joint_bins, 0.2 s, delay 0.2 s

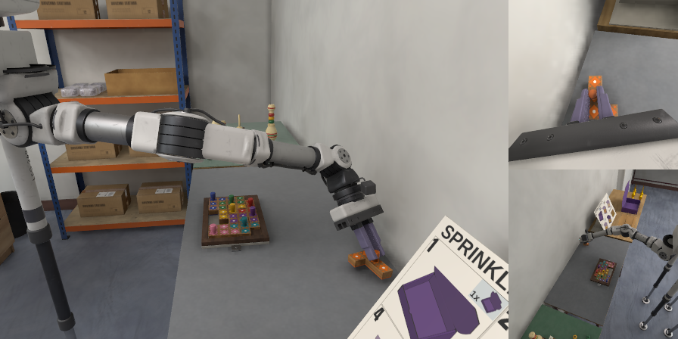R joints 31 89 -112 53 -119 74 99, 957 -206 54, 26 -60 -76, -92 -40 0, 15. Torso joints 644. Base. Camera 593 -802 507, 15 92 -36, 99 -16 -1

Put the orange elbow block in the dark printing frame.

129 130 129 130 129 129 128 0 128 128 128 128
